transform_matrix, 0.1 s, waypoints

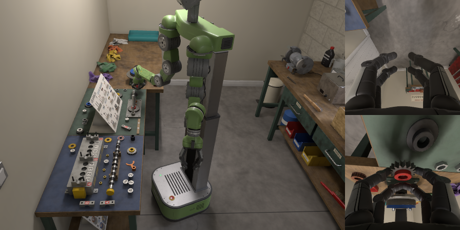R 159 -679 862, -11 -53 -84, 98 -20 -1, 47, tips 18 -30 146, 18 32 146, -18 5 141, -18 -5 141. L 281 568 1123, 18 33 -93, -88 47 0, 23, tips 19 19 147, 18 -20 146, -18 -20 147, -18 20 147. Base. Camera 734 1303 2023, -35 -73 -58, -92 40 5
right matrix: 0.161 0.980 -0.113 0.159 0.825 -0.197 -0.529 -0.679 -0.541 -0.008 -0.841 0.862; gripper: 0.047; thumb: 0.018 -0.030 0.146; index: 0.018 0.032 0.146; middle: -0.018 0.005 0.141; ring: -0.018 -0.005 0.141
left matrix: -0.438 -0.881 0.179 0.281 -0.816 0.474 0.330 0.568 -0.376 -0.002 -0.927 1.123; gripper: 0.023; thumb: 0.019 0.019 0.147; index: 0.018 -0.020 0.146; middle: -0.018 -0.020 0.147; ring: -0.018 0.020 0.147
base: 0.000 0.000 0.000

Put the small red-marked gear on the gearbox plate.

right matrix: -0.437 0.870 0.229 0.208 0.766 0.493 -0.412 -0.661 -0.471 -0.005 -0.882 0.989; gripper: 0.032; thumb: 0.018 -0.001 0.135; index: 0.018 -0.011 0.128; middle: -0.018 -0.017 0.128; ring: -0.018 0.017 0.128
left matrix: -0.445 -0.876 0.183 0.281 -0.814 0.481 0.324 0.568 -0.372 -0.005 -0.928 1.123; thumb: 0.019 0.019 0.146; index: 0.018 -0.019 0.146; ring: -0.018 0.021 0.147
base: 0.000 0.001 0.000
